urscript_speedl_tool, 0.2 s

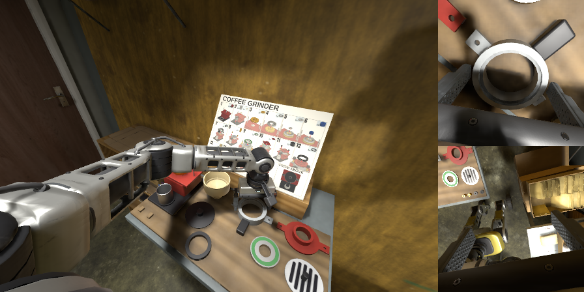R 372 7 -5, 0 100 0, 86 0 -51, 110. L 120 500 374, -1 100 0, -100 -1 -3, 110. Base. Camera 548, 0 54 84, 100 0 0

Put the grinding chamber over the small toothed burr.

speedl(in_tool([0.000, 0.000, 0.000, 0.00, 0.00, 0.00]), a=5) # right
rq_move(0) # right
speedl(in_tool([-0.001, -0.001, 0.050, 0.00, 0.00, 0.00]), a=5) # left
rq_move(0) # left
set_base([0.000, 0.000, 0.00])
